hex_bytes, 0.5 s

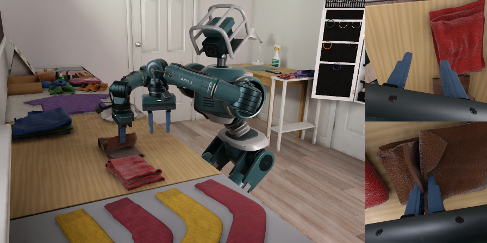R -237 468 1240, -5 99 12, -46 -12 88, 7. L -75 372 1087, 3 100 -1, -99 2 -14, 45. Base. Camera 1337, 0 30 95, 100 -1 0

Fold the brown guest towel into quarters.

7FF6AA97F7B97FB816F13800800800800800800960800800800
